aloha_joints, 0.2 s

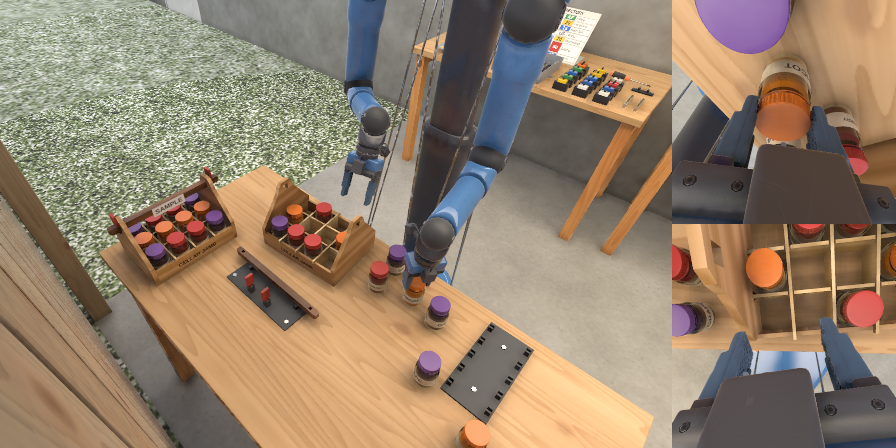R joints -50 -23 129 -14 -89 37, 296 -42 1006, 37 7 -93, 19 -98 1, 68. L joints 10 -9 101 7 -100 46, 354 235 904, -10 -14 -98, 82 -58 0, 49. Torso joints 845. Base. Camera 996 540 1759, -53 -50 -69, -69 72 1
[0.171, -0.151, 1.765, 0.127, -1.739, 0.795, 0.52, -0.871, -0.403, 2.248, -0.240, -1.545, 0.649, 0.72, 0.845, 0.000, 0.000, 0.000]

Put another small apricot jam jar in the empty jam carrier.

[0.171, -0.150, 1.764, 0.127, -1.739, 0.795, 0.41, -0.929, -0.400, 2.242, -0.232, -1.492, 0.566, 0.72, 0.845, 0.000, 0.000, 0.000]
